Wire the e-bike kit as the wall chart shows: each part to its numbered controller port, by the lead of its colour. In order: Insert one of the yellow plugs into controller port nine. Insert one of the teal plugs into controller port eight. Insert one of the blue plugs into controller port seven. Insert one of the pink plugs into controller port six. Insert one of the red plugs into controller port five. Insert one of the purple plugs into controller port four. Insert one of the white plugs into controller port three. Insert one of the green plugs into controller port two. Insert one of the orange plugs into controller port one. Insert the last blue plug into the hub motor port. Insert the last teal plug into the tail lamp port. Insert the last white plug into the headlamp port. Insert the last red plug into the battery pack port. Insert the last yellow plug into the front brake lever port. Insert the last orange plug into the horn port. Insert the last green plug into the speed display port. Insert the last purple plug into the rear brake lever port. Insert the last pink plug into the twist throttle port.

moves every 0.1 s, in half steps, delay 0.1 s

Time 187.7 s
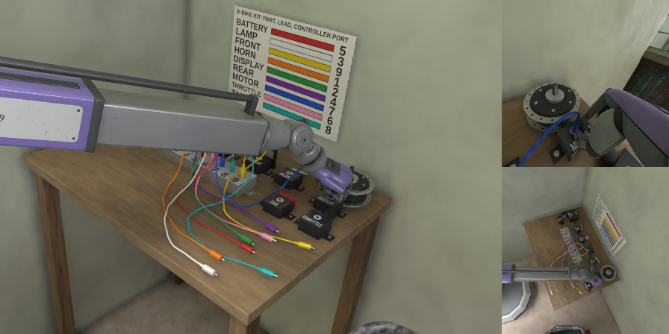C529 R566646502507591542598500482003t516532621i516564622m506536586r491531578l482532570e513596471

R483390476482488492500
R474390469469478486500
R465406457457472482500t501512497i501492499m500499498r501499497l501500499
R455430444452468480500t499500500i500504500m500500499r501500500l501500500
R447448435450466480500i500502501
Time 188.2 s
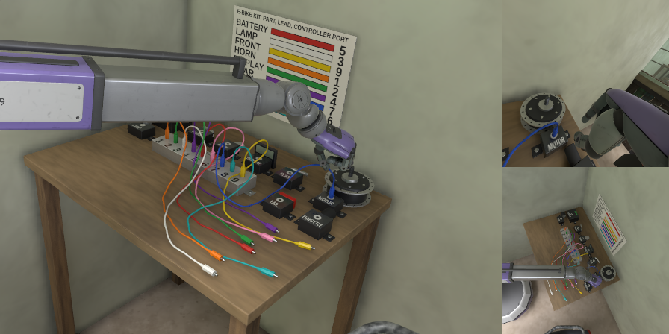C529 R561622493511597524599489497003t516532621i516564622m506536587r491531578l481532570e506575467

R442466427450466480500m500501501
R438482424452468480500t500497501i500499500m500500501
R436496418452468480500
R436508418452466480500
R436522418450466480500
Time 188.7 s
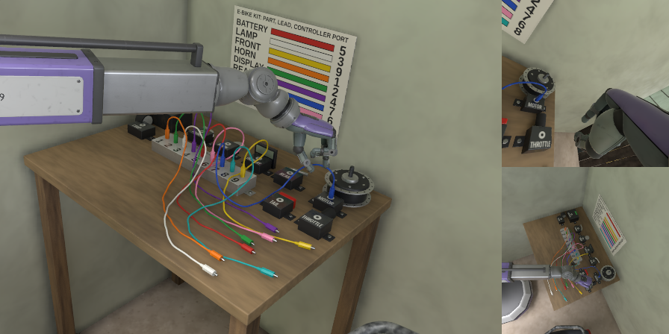C529 R548615474528595487592478532006t515530622i516565623m506536587r492532578l482532570e487570456

R439532422450468480500
R440542424450468480500
R442550425452468480500
R447560430452468480500
R451570436452468480500
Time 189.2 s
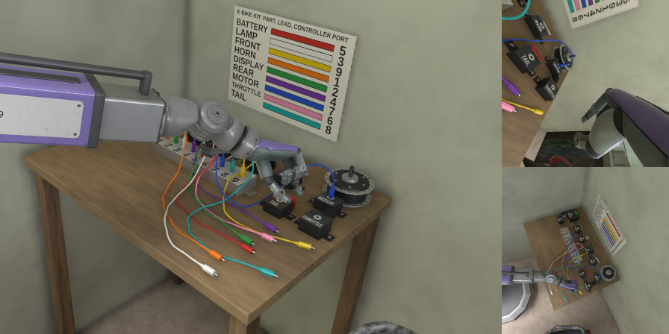C529 R533623453552576461573484566006t515530622i516565623m506536587r492532578l482532570e467581441

R457580444454470481500
R465588453459474483500
R476584471474482490500
R486570485
R496542492
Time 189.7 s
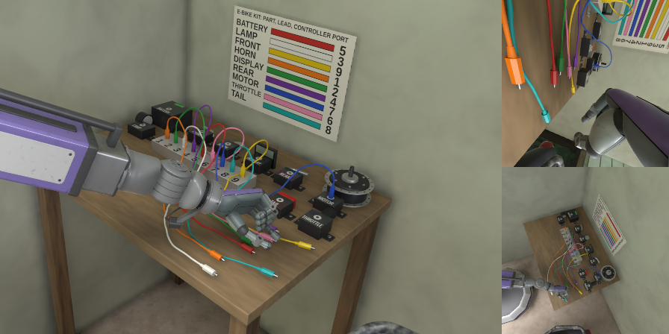C529 R524642440573550453554501584006t515530622i516565623m506536587r492532578l482532570e454602430

R499516496
hold
hold
hold
R500522500
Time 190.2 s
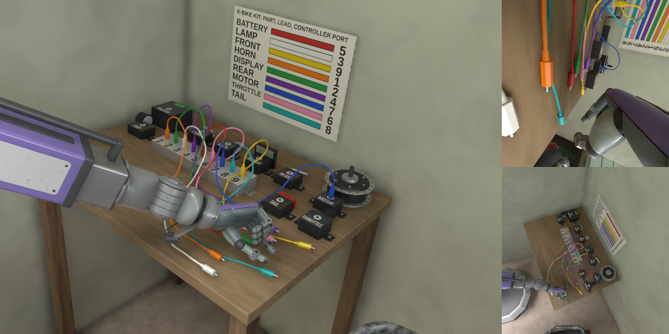C529 R524647439573550453553502585006t515530622i516565623m506536587r492532578l482532570e454607429

R501546498
R501552498
R501542498
R498528499
R498516499
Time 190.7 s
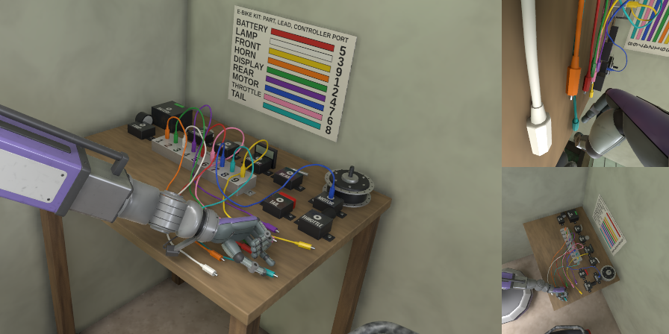C529 R524656439573550453553502585006t515530622i516565623m506536587r492532578l482532570e455614429

R500506500
R501502498
hold
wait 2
Rt500504500i500497500
R500500500t500506500i500495499
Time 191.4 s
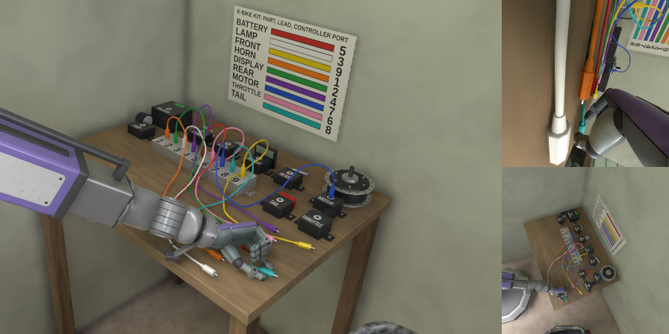C529 R524659439573550453553502585006t515530622i515565623m506536587r492532578l482532570e455616429

hold
Rt501505500i501496500
Rt501505499i500502500
Rt501502499i499505501
Rt502509496i501495499m500499498r500499497l500500499
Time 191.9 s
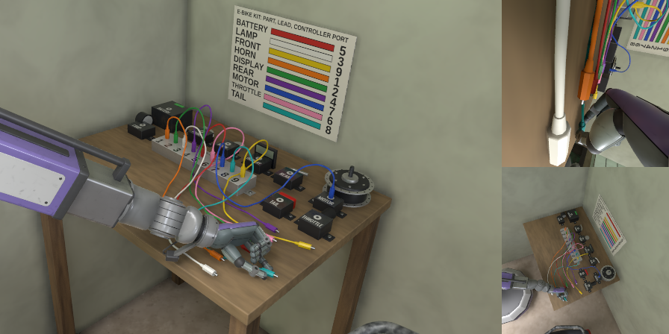C529 R524659439573550453553502585000t514535623i516562622m506536587r492532578l482532570e455617430

Rt502517492i502485496m500498496r500499496l501499497
Rt503524489i504476492m500498496r500499496l502499496
Rt502515495i503485496m500498496r500499496l502500496
Rt501509497i501492498m500498496r500499496l502500496
Rm501498496r500499496l501499496
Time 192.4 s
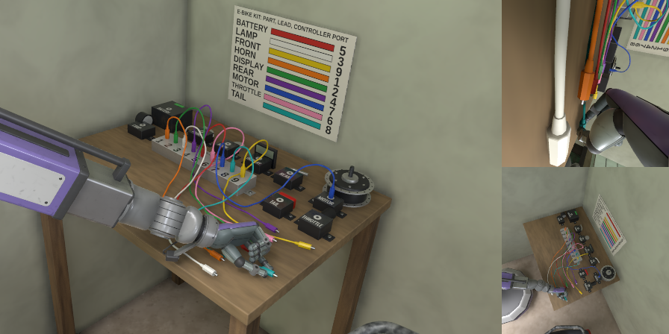C529 R524659439573550453553502585000t515539621i516562622m506535584r492530575l483531566e455617430

Rt502512495i502489497m501498496r500499496l501499496
Rt501509497i501491498m501499496r500499496l500499496
Rm500499496r500499496
R500498500t502513495i502487497m500499496r500499496l500500498
R500482500t502513495i502488497m500499496r500499496
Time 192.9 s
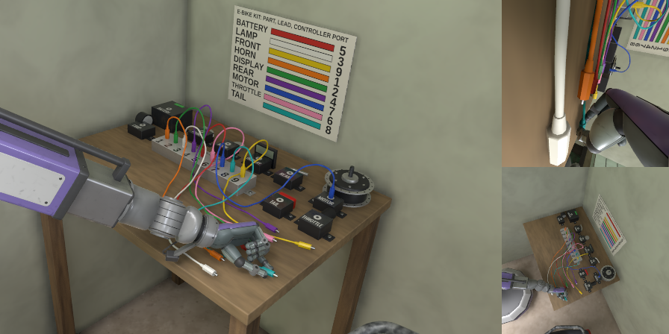C529 R524659439573550453553502585000t515539621i516562622m507533580r492529569l484530560e455617430

R500464500501500503500i502487497m500499496r500500496l500501499
R503440505508504507500t502514495m500499496l500501499
R505426510517508514500m500499496
R507424517524510518500
R508430520529512522500m500500497r499501498
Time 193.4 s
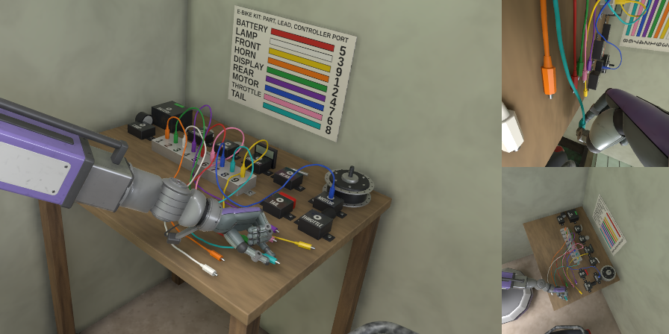C529 R524649440569556454555500583000t515539622i516561622m507532574r492528565l483531557e456606430

R508434521531512522500
R511430531534514526500
R516424543539516529500m500500498r500500498l501500500
R520424557544518533500
R519430565546518534500t502517493i502486496
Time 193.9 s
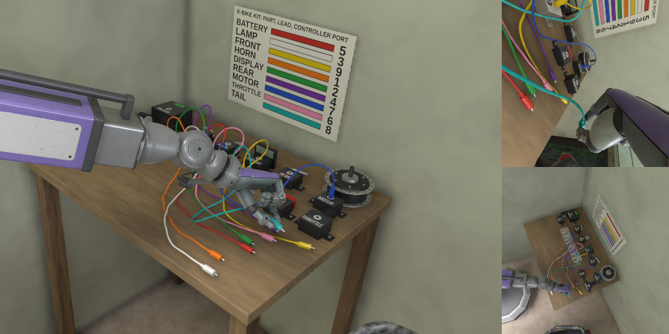C529 R526631448549580466566491575000t515539622i516561622m507532571r492529564l483531557e463585433

R523440572547518536500t503520491i503482495
R524450577547518536500t503523489i503479493
R526466582546518534500t504525487i504475491
R526482584546518534500t504528485i505473489
R526502584545518536500t505529484i505471488
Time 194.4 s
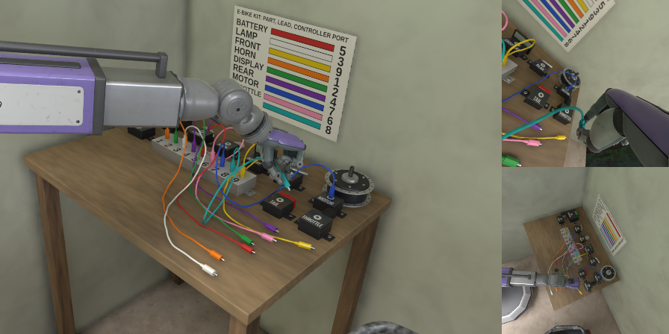C529 R531618468518598496580487558000t515540621i516561622m507532570r492529564l483531556e479569440

R525522579545520536500
R524548571546520534500i504471488
R520568557546520534500
R513580538541516530500
R507584523534514524500
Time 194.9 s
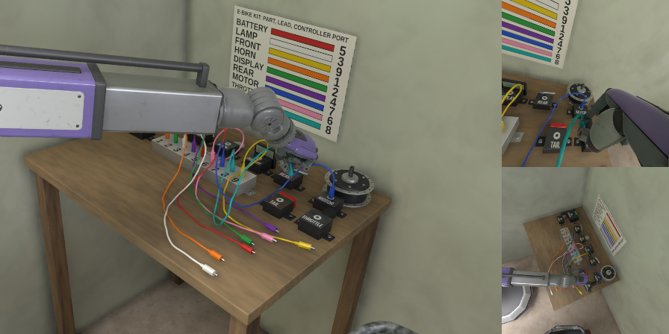C529 R536626489491594533591495540000t514540621i517561622m507532570r492529564l483531556e494577447

R505574510520510515500
R501560503
R498536499t507528485i504472489
Rt506520491i502481494
R499502497t506513495i501488497
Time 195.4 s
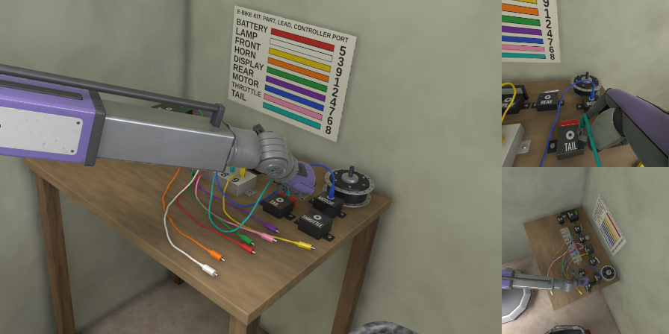C529 R537642493482586549594500533000t514540621i517561622m507532570r492529564l483531556e498594447

Rt503514494i502486496
hold
hold
R498498499
R497498501
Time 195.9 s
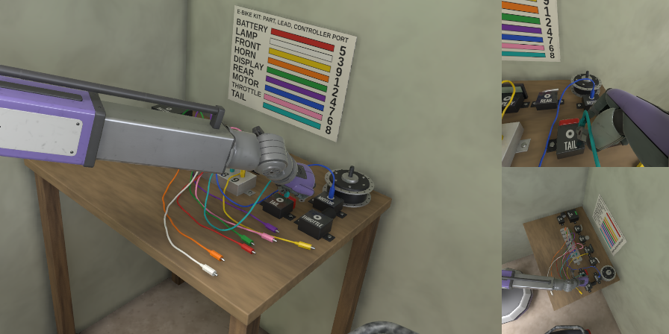C529 R537642493483586549594500533000t516540621i516563622m507532570r492529564l483531556e498595447

R492504512497500501500
R488508524496500501500
R486510525496500501500
R488510519
R493508510
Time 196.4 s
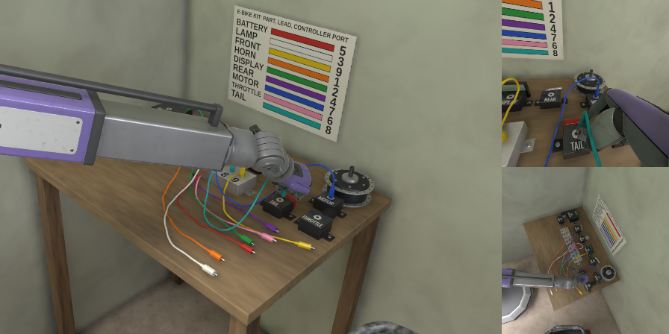C529 R535644497482587546594502533000t516540621i516563622m507532570r492529564l483531556e497595451

R497508503
R500506500
R501506498
R499506497
R499506497
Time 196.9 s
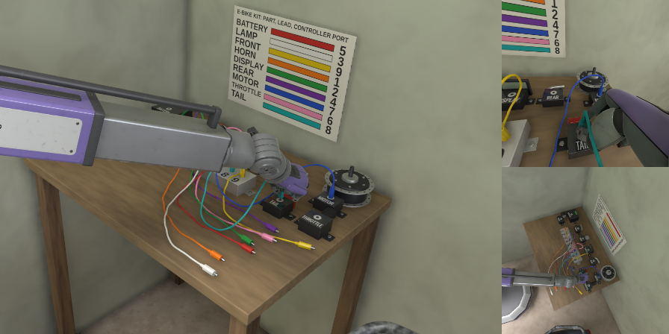C529 R534646498482587546594502533000t516540621i516563622m507532570r492529564l483531556e496597452

R498508499t501515494i502484496
R500510500t501518493i502481495
Rt501520491i503478493
Rt502523489i504476492
Rt503526487i505473490
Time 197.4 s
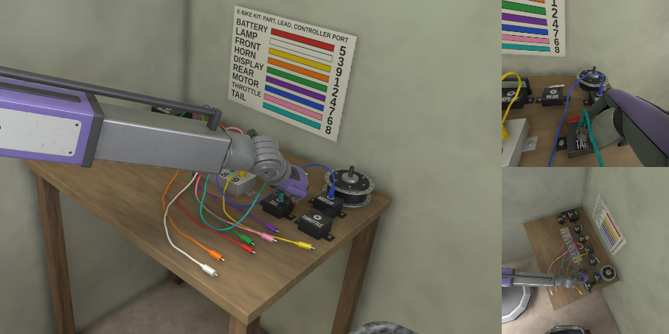C529 R534647498482587546594502533000t516540622i516562622m507532570r492529564l483531556e496598452

Rt503529484i506470488
hold
R498508499t503528485
R497512497501500503500
R497514497503500503500
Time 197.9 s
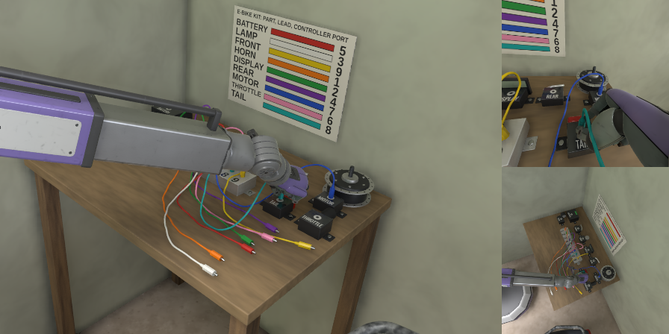C529 R534647498482587546594501533000t517541621i516562622m507532570r492529564l483531556e496598452

R498514499
R497514501
R497516501
hold
R497514501
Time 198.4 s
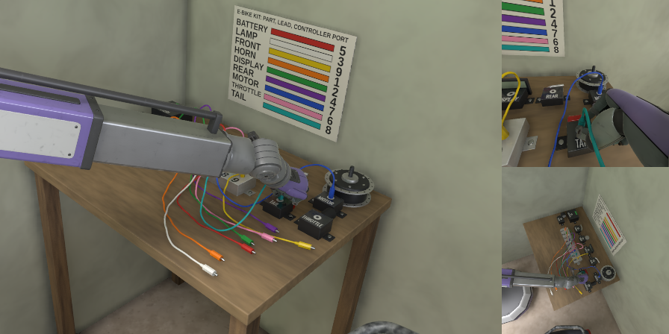C529 R534648498482586548594502533000t518541621i516562622m507532570r492529564l483531556e497600451

R497510501
hold
hold
R502498501i505471489l500500501
R505498504t500518491i504479493m500500503r500500503l500500505
Rt498500498i501494499m500501507r499501507
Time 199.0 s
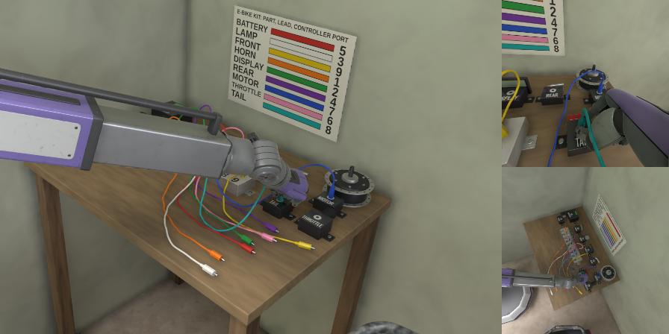C529 R534649498481586548594502533000t518541621i516562622m507532570r492529564l483531556e497600451

Rt498490500i499504500m499503514r499502512l500501509
Rt498490500i498506501m499504511r499502510
Rt498490501i498507501m500503509
Rt499496500i499503500m500502505l500501506
hold
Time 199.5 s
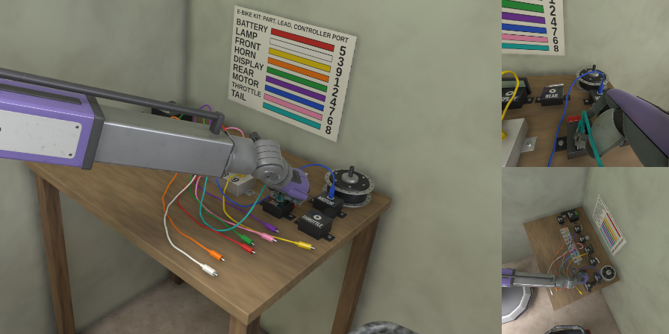C529 R535649498481586548594502533007t515529622i516566623m506536584r491531577l483532566e498600452

R501494492t500502500i500498500
R507490479t500502500
R511486466
R515482459
R516472457
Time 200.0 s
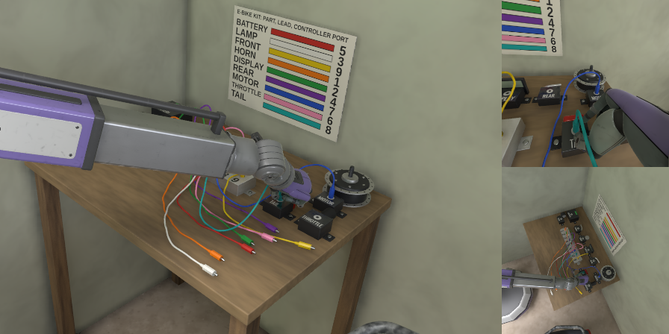C529 R536648495481586547594502533006t515529622i515565623m506537587r491531578l482532570e499598449

R515460459
R511430466
R504394476
R497382484492498493500
R493396483479496481500
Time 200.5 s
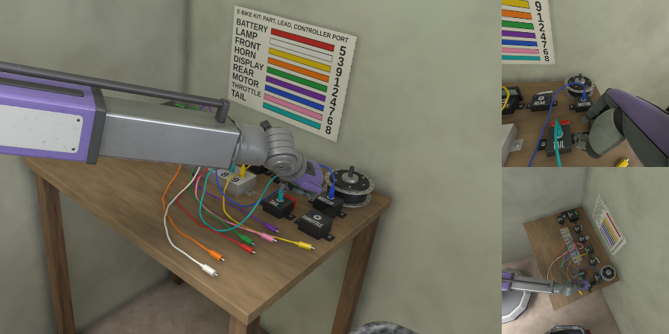C529 R540633486481586548594502533006t515530622i515565623m506537587r491531579l482532570e501586441

R491416482466496470500
R488430479459496464500
R488438473456494461500
R488446467454494460500
R486454460452494459500
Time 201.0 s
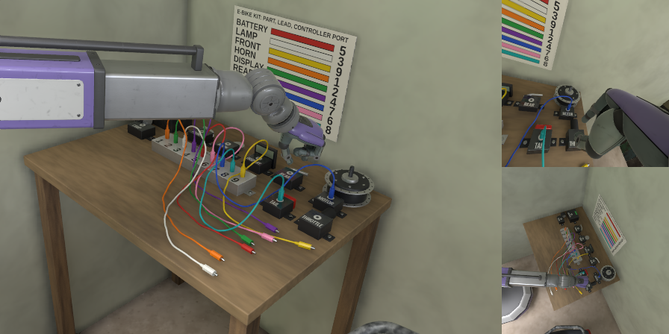C529 R538613480503598521592489538006t515530622i515565623m506537587r491531579l482532570e490566445

R485464455454494460500
R485472449454494460500
R484482445454494460500
R483492442452494459500
R484500440452496459500
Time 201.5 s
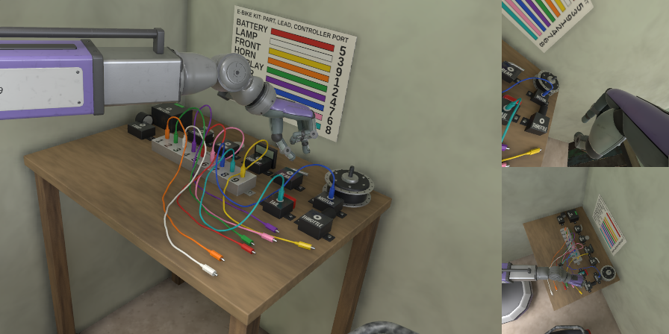C529 R536604467536592484583475550006t515530622i515565623m506537587r491531579l482532570e474562446

R484506438452496459500
R484514438452494459500
R484520438452494459500
R485524441454494460500
R485526441460496466500
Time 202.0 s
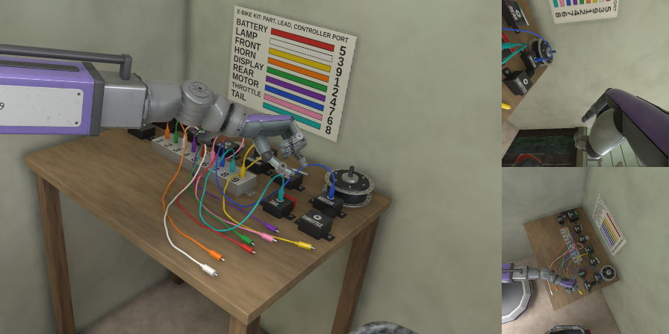C529 R534604451565561455571471564006t515530622i515565623m506537587r491531579l482532570e460575441

R487530437474496477500
R492524447487498489500
R497512470495500496500
hold
hold
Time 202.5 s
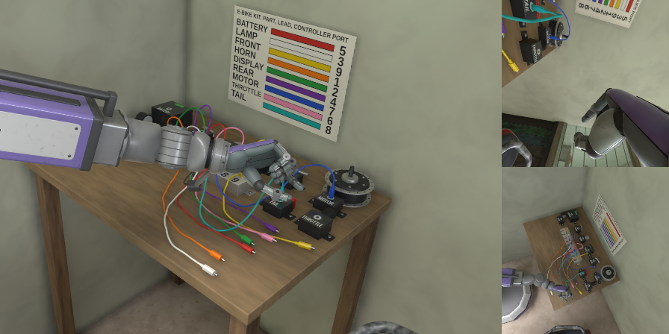C529 R531609438576538447564473572006t515530622i515565623m506537587r491531579l482532570e455587432

hold
B499504500
B495515500
B490529500
B487538500
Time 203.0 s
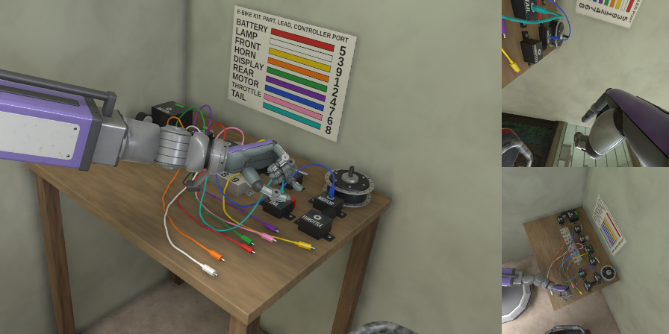C529 R530610439575538447564473572006t515530622i515565623m506537587r491531579l482532570e452587434

B487538500
B490530500
B495516500
hold
hold
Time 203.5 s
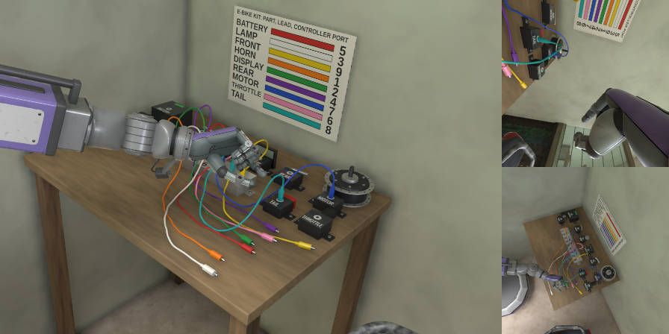C529 R514609448576538447564473572006t515530622i515565623m506537587r491531579l482532570e438587442

hold
hold
hold
hold
R475540486495500509500
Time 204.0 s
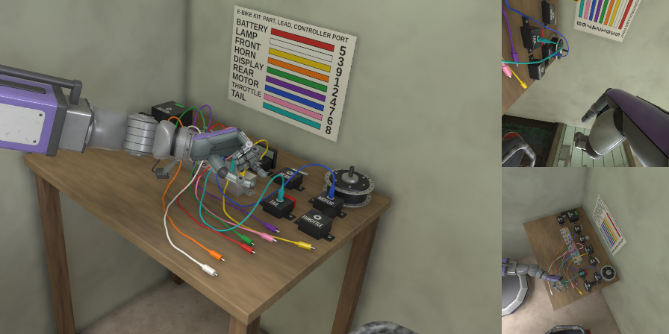C529 R515609448576538447564473572006t515530622i515565623m506537587r491531579l482532570e438587442

R449582475491500520500
R442610471487500527500
R449614475486500529500
R453612476486500529500
R453600476490502526500
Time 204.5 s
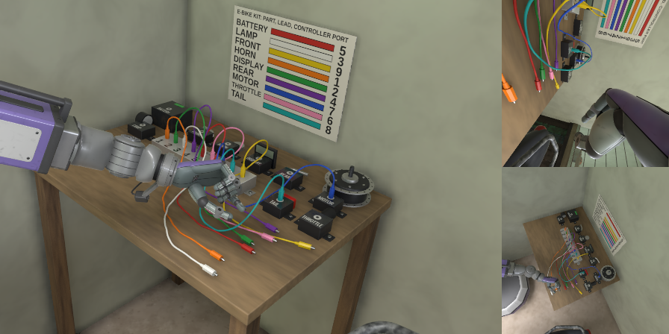C529 R505629442569545443567489573006t515530622i515565623m506537587r491531579l482532570e432596439

R457578478494502517500
R464556482497500510500
R478530489
hold
hold
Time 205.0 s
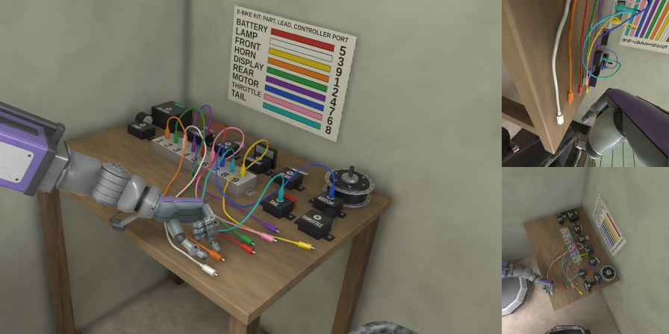C529 R495647438564549441568502574006t515530622i515565623m506537587r491531579l482532570e426606436

hold
R500524500
R500546500
R500552500500502500500
R500540500
